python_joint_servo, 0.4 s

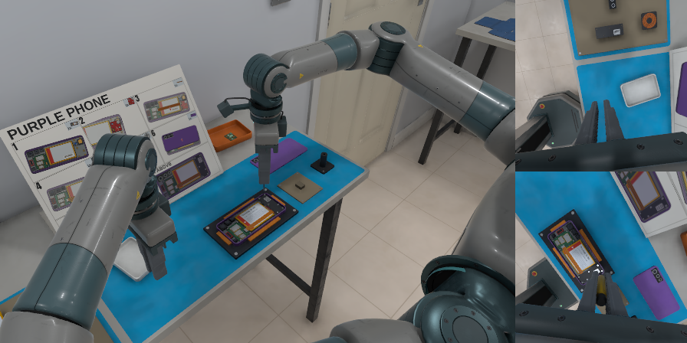R joints 100 11 -88 95 -80 93 -143, 559 43 934, 0 0 -100, 74 -67 0, 14. L joints 101 64 -87 116 -80 99 -39, 513 372 940, 0 0 -100, 100 -2 0, 13. Torso joints 580. Base. Camera 83 537 1545, 53 -53 -66, -70 -71 0
right.servo_j([1.746, 0.196, -1.532, 1.664, -1.398, 1.623, -2.500])
right.gripper.move(0.014)
left.servo_j([1.770, 1.124, -1.522, 2.018, -1.398, 1.736, -0.684])
left.gripper.move(0.013)
torso.move(0.580)
base.move(0.000, 0.000, 0.000)

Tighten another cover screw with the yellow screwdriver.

right.servo_j([1.736, 0.201, -1.539, 1.673, -1.407, 1.617, -2.487])
right.gripper.move(0.000)
